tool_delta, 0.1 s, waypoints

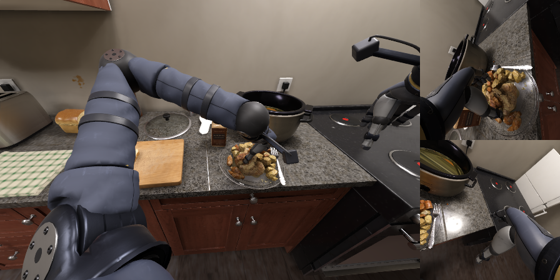R 371 191 285, 0 100 0, 66 0 75, 96, tips 15 -12 123, 21 106 124, 4 106 125, -13 107 122, -28 104 102. L 157 329 368, -10 96 25, -79 8 -60, 81, tips 15 2 125, 21 -95 125, 4 -95 125, -13 -96 122, -28 -96 106. Camera 430, 0 60 80, 100 0 0

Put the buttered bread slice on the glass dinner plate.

R502499500 L462531487500501499501t500500500i500500500m500500500r500500500l500499500
